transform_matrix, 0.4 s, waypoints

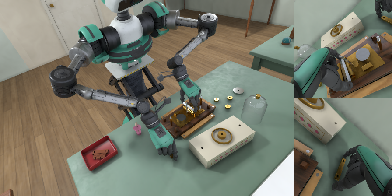R 605 -199 16, -1 -1 -100, 100 -1 -1, 60, tips 15 -4 124, 15 97 125, 6 44 74, -10 40 66, -21 39 59. L 508 22 58, 0 0 -100, -100 1 0, 46, tips 15 -5 124, 15 -88 125, 6 -43 73, -10 -41 65, -21 -39 59. Base. Camera 966 -426 674, -68 35 -64, 56 81 -16
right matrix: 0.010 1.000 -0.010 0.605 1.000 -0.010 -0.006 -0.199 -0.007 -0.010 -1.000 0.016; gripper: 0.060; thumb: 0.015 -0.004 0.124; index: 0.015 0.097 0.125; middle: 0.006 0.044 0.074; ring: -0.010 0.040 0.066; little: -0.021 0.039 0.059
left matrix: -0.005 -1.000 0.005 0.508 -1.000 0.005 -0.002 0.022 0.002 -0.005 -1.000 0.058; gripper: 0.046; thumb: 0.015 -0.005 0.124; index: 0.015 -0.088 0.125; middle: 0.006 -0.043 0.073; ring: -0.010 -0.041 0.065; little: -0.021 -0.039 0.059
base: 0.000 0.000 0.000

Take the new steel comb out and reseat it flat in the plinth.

right matrix: 0.011 1.000 -0.010 0.604 1.000 -0.011 -0.006 -0.200 -0.006 -0.010 -1.000 0.016; gripper: 0.059; thumb: 0.014 -0.003 0.124; middle: 0.006 0.043 0.074
left matrix: -0.005 -1.000 0.005 0.508 -1.000 0.005 -0.002 0.021 0.002 -0.005 -1.000 0.065; gripper: 0.030; thumb: 0.015 -0.021 0.123; index: 0.016 -0.071 0.124; middle: 0.006 -0.043 0.069; ring: -0.010 -0.040 0.061; little: -0.020 -0.040 0.055
